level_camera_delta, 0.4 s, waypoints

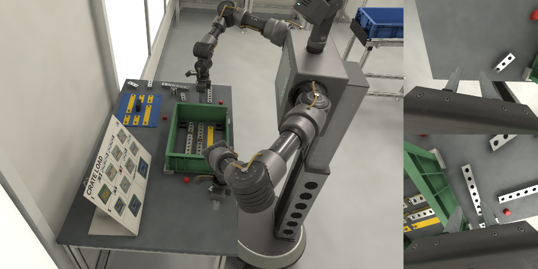R 47 981 1338, 0 100 0, 15 0 99, 42. L 109 985 664, -1 100 0, 24 0 97, 41. Base. Camera 1096, 3 68 73, 100 -5 0

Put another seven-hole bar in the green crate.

R501594513501489501500 L500500500500500500501 B500500500
